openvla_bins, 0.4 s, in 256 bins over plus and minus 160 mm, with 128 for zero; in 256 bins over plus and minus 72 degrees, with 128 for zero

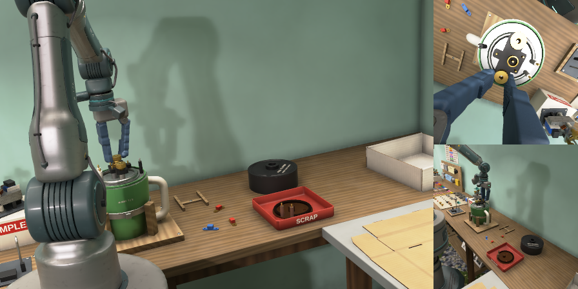R -277 34 1491, 10 95 30, -88 22 -41, 22. Camera 681, -10 -95 -31

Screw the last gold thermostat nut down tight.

129 127 132 131 159 138 1
